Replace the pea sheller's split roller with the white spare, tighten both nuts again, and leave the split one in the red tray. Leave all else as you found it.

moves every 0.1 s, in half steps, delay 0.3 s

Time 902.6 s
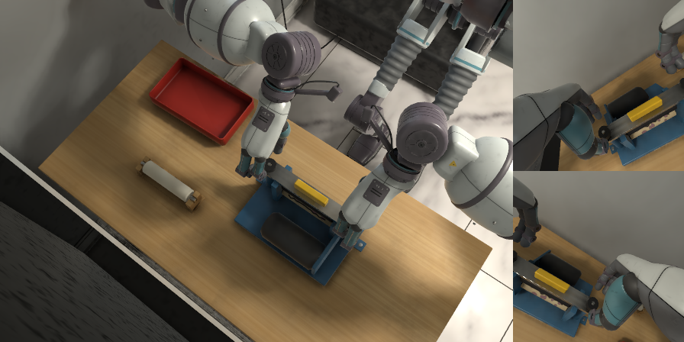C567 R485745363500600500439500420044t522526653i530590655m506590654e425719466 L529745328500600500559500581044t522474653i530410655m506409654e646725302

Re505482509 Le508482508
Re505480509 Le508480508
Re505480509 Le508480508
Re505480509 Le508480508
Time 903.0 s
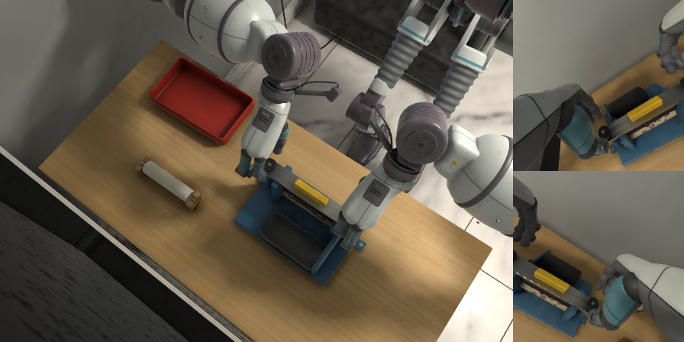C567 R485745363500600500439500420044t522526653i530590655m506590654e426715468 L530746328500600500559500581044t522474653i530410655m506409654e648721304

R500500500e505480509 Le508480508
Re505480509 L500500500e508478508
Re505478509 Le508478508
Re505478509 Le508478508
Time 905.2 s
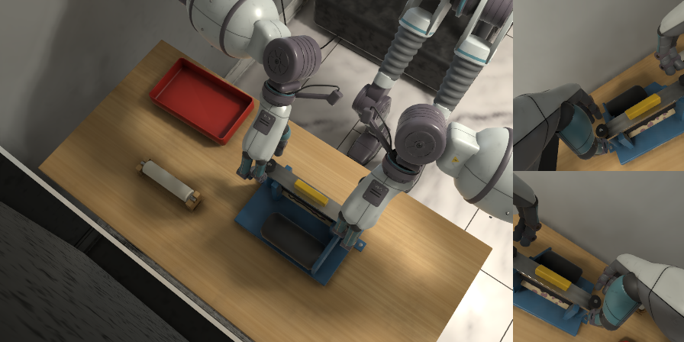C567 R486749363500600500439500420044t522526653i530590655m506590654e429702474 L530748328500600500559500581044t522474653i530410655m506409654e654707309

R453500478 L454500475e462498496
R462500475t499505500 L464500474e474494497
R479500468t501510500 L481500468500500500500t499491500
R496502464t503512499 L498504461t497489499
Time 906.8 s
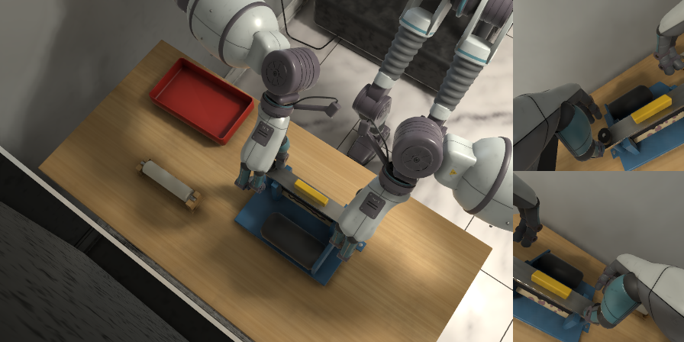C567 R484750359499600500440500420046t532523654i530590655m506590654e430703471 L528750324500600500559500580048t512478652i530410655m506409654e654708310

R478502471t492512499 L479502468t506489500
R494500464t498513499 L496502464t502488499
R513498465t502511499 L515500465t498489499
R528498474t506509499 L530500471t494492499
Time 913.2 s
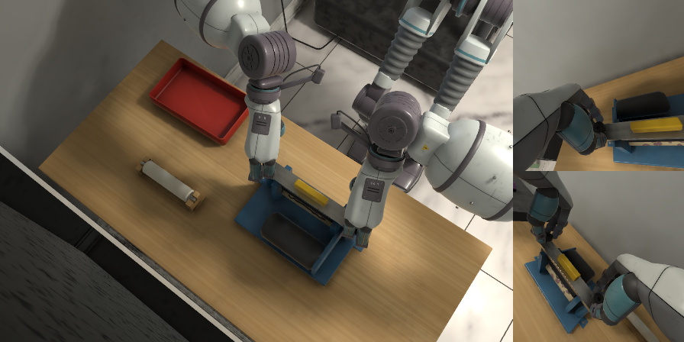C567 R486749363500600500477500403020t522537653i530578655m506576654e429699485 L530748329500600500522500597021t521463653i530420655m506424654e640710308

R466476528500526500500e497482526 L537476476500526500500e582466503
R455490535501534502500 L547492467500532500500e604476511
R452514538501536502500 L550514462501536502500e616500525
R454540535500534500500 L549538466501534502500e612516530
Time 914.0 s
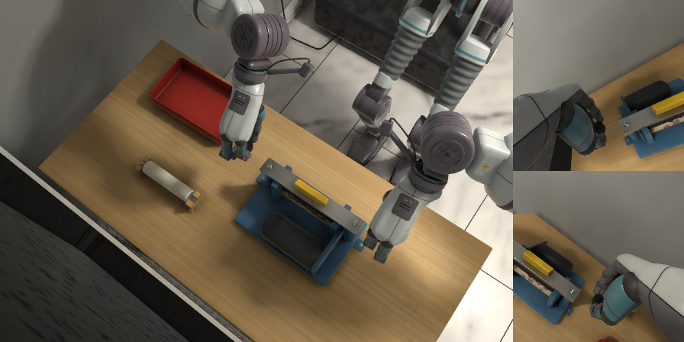C567 R473746372500600499447500415011t523543652i529572653m506576653e428695494 L542746319500600500552500586021t521463653i530421655m506424654e666700311

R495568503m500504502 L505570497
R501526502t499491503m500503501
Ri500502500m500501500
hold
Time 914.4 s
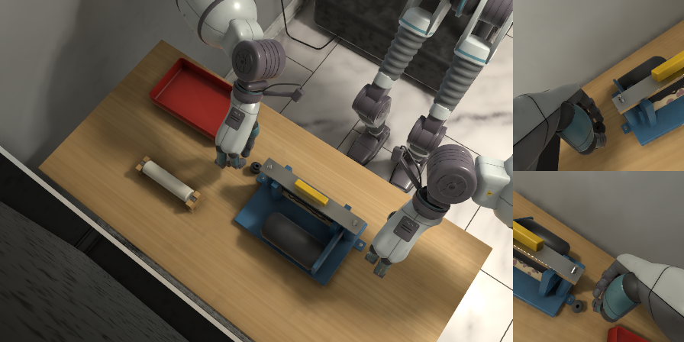C567 R470767375500600501440501420008t522545652i530572654m506574654e430704498 L546767317501600500559500581021t521463653i530421655m506424654e676707316

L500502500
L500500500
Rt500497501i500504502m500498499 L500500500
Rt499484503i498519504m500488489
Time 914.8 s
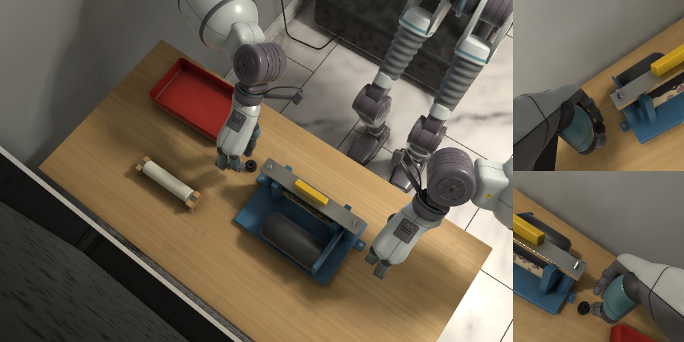C567 R470768375500600500440500420016t522540653i530576654m506576654e430705498 L546768317500600500559500581021t521463653i530421655m506424654e676708316

Rt499468502i495533502m502478467 Lt504485497i500513496
Rt500461500i494541498m502483457
Rt501464496i494530495m502494460
Rt501477495i496518495m501499477
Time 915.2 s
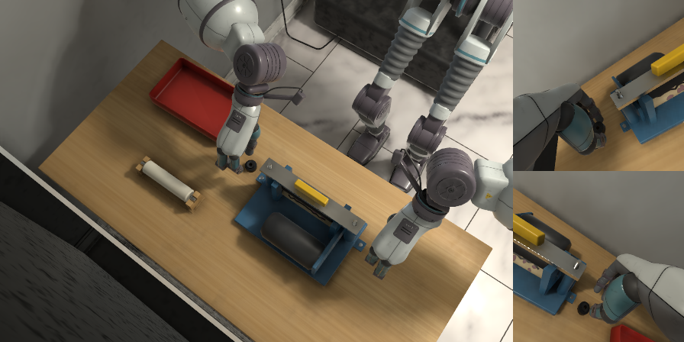C567 R470768375500600500440500420028t521530655i529590658m506567646e430705498 L546768317500600500559500581021t521463653i530421655m506424654e676708316

Rt500488497m500498489
Rm500499493
Rm500501495
R500502500499500498500t500509501i499496500 L500506500
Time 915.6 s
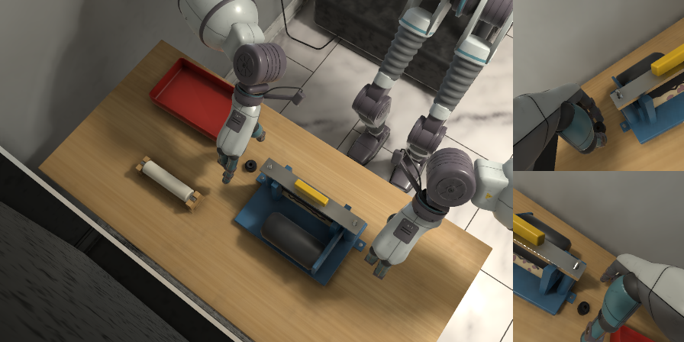C567 R470768375500600500440500420080t522489652i522624655m508554599e430705498 L546768317500600500559500581021t521463653i530421655m506424654e676708316

R499502502496500493500t500512502i499492501 L500520500t502486496i499512496m500502499
R497504503490498486500t500512501i500491500 L500534500500502500500t502487496i499511496
R497506505484496477500t500510500i500495498 L498542501m500501499
R498510507480496472500t500510500 L498542501t503487497
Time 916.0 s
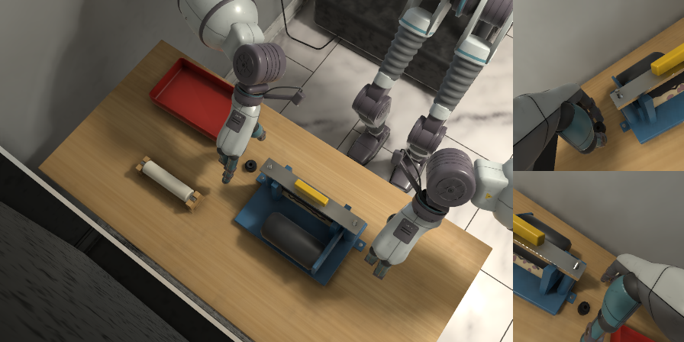C567 R470769375501600500440500420075t521491653i521620656m508555593e430705498 L546769317500600500559500581021t521463653i530421655m506424654e676708316

R496510507480496470500t500510500i500496499 L500536500
R495510505480496470500t500510500i500494500 L500522500t503488497
R497510505480496470500t500511500i500491500 L500510500
R498512507480496470500t500510500i500490500 Lt502488497
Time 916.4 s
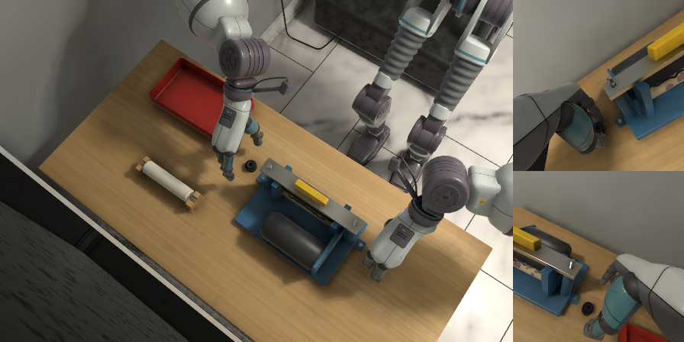C567 R470770376516598489442501418057t521505653i521611654m508555593e431705507 L546777317500600500560500580021t521464653i530421654m505423653e676712317

R498512507479496468500t500510500i500489500 L500500500i500510497
R495512505479498468500t500508500i500489500
R497512505479498468500t500501500i500497500
R497512505480496470500t500497500i500499500
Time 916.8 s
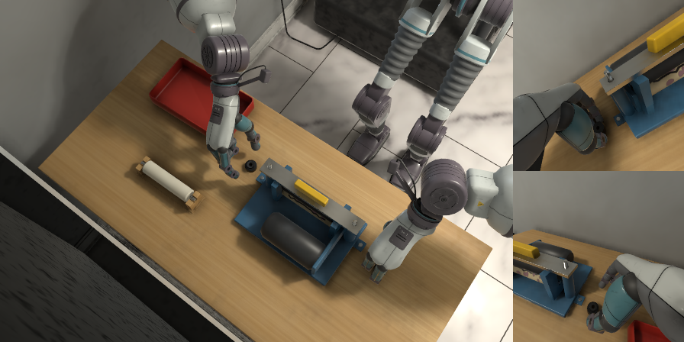C567 R471772376536590477445501417039t521518653i521600655m508555593e433703518 L546779317500600500560500580021t521464653i530421654m505424653e676713318

R497512505480496470500t500501500i500498500
R499512504481496474500t500502500e500488508
R499510502486498479500t501508499i501493499m500500498
R496506501491500488500t500502500i500499500m500499500
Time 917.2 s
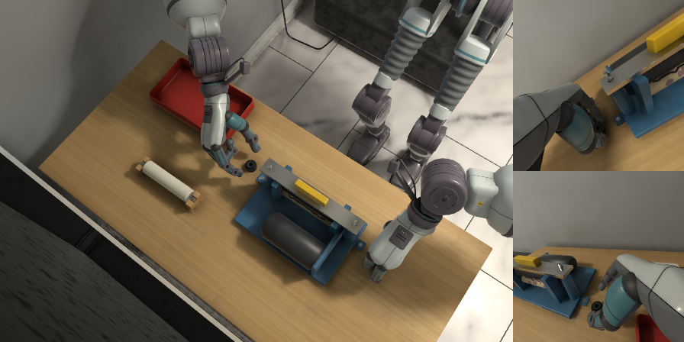C567 R471773377555576467447501415033t521521653i521594655m508555593e435703525 L546779317500600500560500580021t521464653i530421654m505423653e676713318

Rm500500501
R501500502499500498500
hold
R500500500
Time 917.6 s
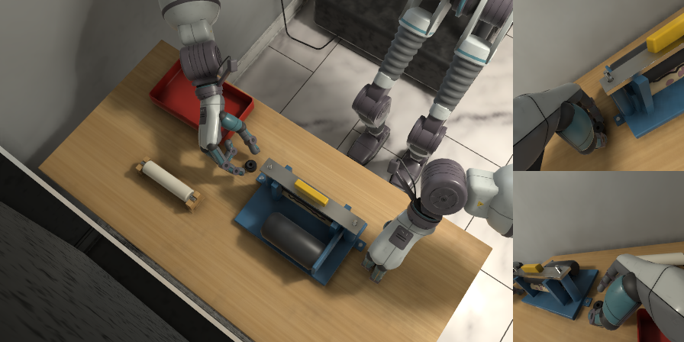C567 R471775377564566461448500414026t522526653i522590654m509554592e435701526 L546779317500600500560500580021t521464653i530421654m505423653e676713318

hold
R502502499t500503500i500497500
R504506499m500500499
R504510499t500501500i500499500m499500500
R503512497t500501500i500499500m500500501
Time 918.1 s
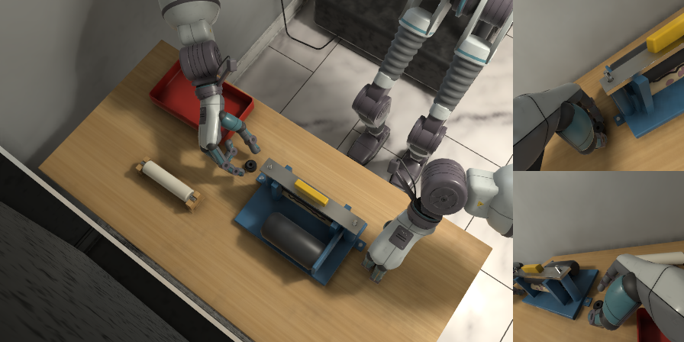C567 R471775377565565461448500414028t522525653i522591655m509554593e435701526 L546779317500600500560500580021t521464653i530421654m505423653e676713318

R503512497m500500501
R502512499
R500512500
R500510500
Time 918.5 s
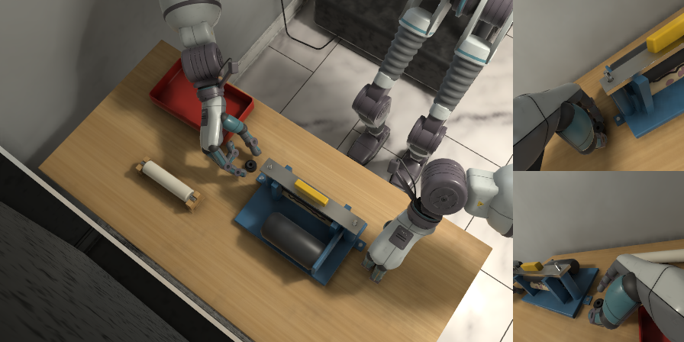C567 R472777376565565461448500414024t522527653i522589655m508554593e435702526 L546779317500600500560500580021t521464653i530421654m505423653e676713318

R500510500
R500508500
R500508500
hold
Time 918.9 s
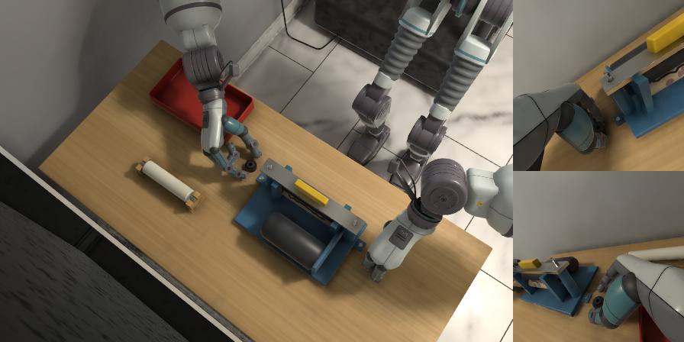C567 R472779376565565461448500414024t522527653i522589655m508554593e435703525 L546779317500600500560500580021t521464653i530421654m505423653e676713318

R500504500
R500500500t499500500
hold
Rt498500500
hold
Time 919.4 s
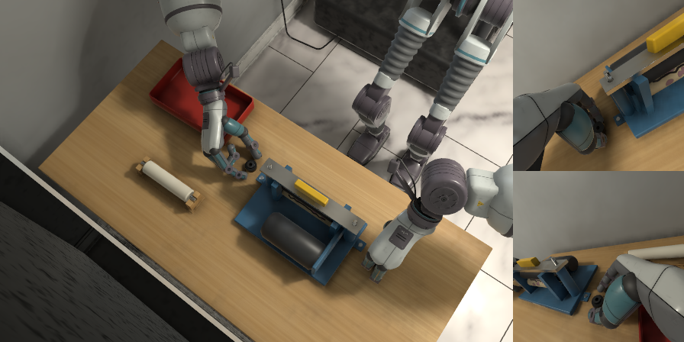C567 R472780376565565461448500414023t523528653i522589655m508554593e435703524 L546779317500600500560500580021t521464653i530421654m505423653e676713318

R500500500
hold
R500502500502500499500t499504500i500496500
R498504499505500497500t500508500i501493500
R498504499507500496500t499511500i501490500
Rt499505500i500495500
Rt499505500i500494500
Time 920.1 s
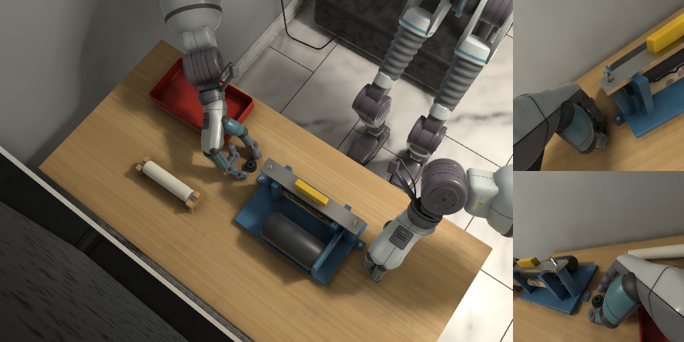C567 R472780376565565462448501414021t522529654i522587655m508554593e435703524 L546779317500600500560500580021t521464653i530421654m505423653e676713318

Rt500503499i500496499m500500499
Rt501507498i501493498m500500496
Rt501508497i501492497
Ri501492498m500500496
R500502500t500509498i501491498m500500496
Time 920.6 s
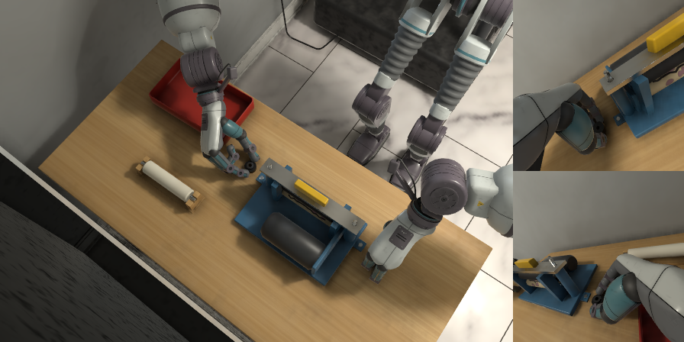C567 R472780376566565463448504414011t522536654i523581655m508554593e435703524 L546779317500600500560500580021t521464653i530421654m505423653e676713318

Rm500500496
Rm500500496
hold
Rm500500496
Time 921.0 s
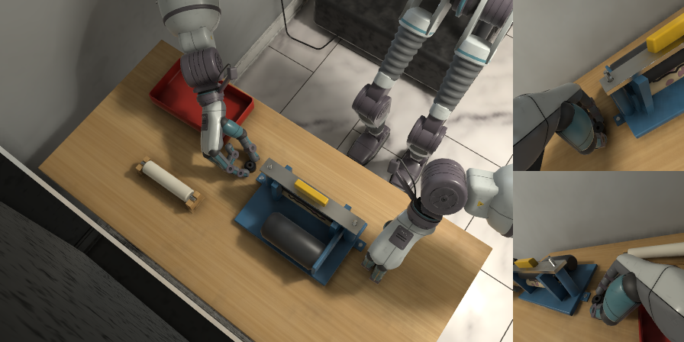C567 R472780376566565463448504414011t522536653i523581655m509555587e435703524 L546779317500600500560500580021t521464653i530421654m505423653e676713318

hold
R500500500m500500496 Lt504488497i499511497m501501500
R500496500
R500490500m500501498
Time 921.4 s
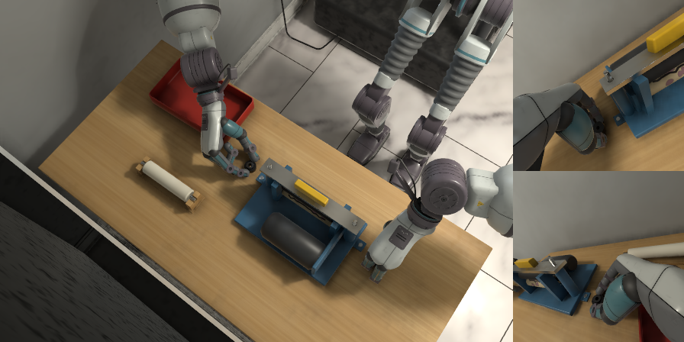C567 R472780376566565463448504414011t522537653i523581655m509555582e435703524 L546779317500600500560500580021t521464653i530421654m505423653e676713318

R500484500t501506499i501494499
R500482500t501504499i501496499m500500502
R500480500m500500504
R500484500i500496499m500499504
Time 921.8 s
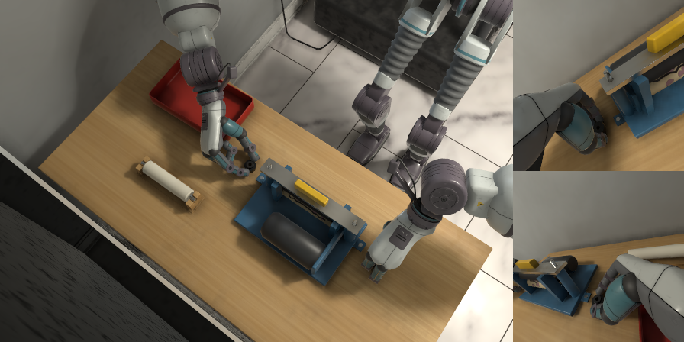C567 R472779376566565463448505414011t521536653i523580655m509555579e435703524 L546779317500600500560500580021t522464653i530421655m506423653e676713318

Rm500500503
R500498500
Lt501488497
hold
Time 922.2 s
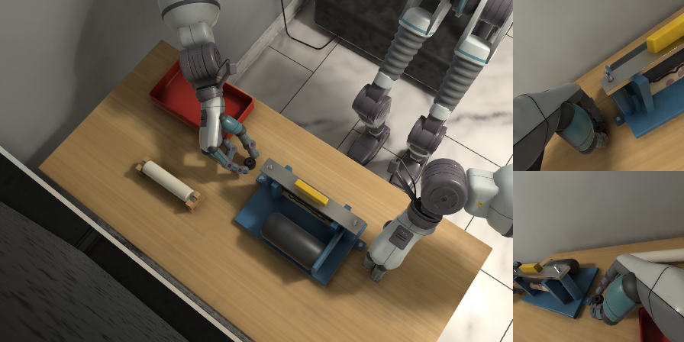C567 R472775376566565463448505415011t521536653i523581655m509555583e435702525 L546779317500600500560500580021t522464653i530421655m506423653e676713318

R502500501501498502500
R503498505505498509500
R506496509509498518500
R507494512513498525500
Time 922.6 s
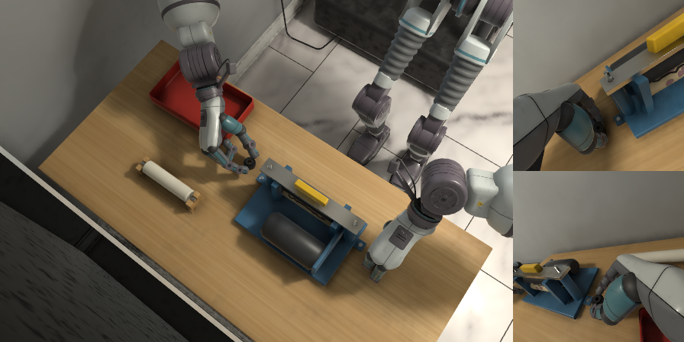C567 R472775376566565464448504414012t521536653i523581655m509555584e435701525 L546779317500600500560500580021t522464653i530421655m506423653e676713318

R510494516517498531500
R509494518518498535500t501506499i501495499e497490497
R509494518518498535500t501507499i501494499
R510494516518498535500i501493499m500500499
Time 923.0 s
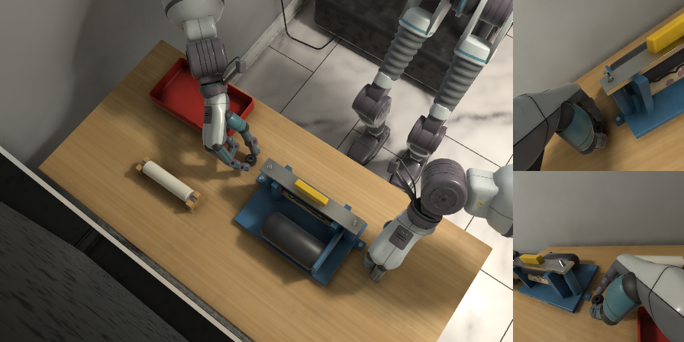C567 R473775379557576470449503414012t521536653i523581655m509555584e435701526 L546779317500600500560500580021t521464653i530421655m506423654e676713318

R513496517520498534500t501508498i501492498m500500497
R512496515520498534500i501491498
R510496516520498534500t501509498m500501497
R512498515520498534500
